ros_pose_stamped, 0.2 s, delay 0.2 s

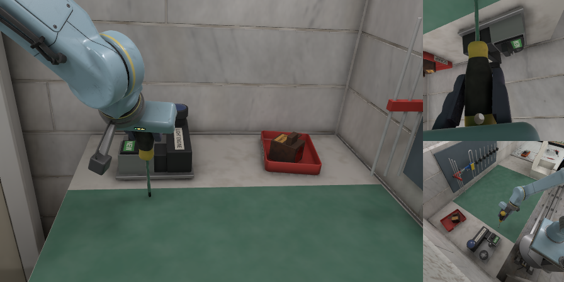R 452 240 154, 13 62 -77, -98 19 -1, 33. Base. Camera 503 -332 433, 13 88 -45, 99 -12 5
pose: {position: {x: 0.4518, y: 0.2399, z: 0.1535}, orientation: {x: -0.599, y: 0.727, z: 0.211, w: 0.264}}
gripper: {position: 0.0329}
base: {forward: 0.0000, left: 0.0000, turn_left: 0.000}

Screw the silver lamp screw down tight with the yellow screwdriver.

pose: {position: {x: 0.4506, y: 0.2410, z: 0.1490}, orientation: {x: -0.619, y: 0.754, z: 0.140, w: 0.170}}
gripper: {position: 0.0226}
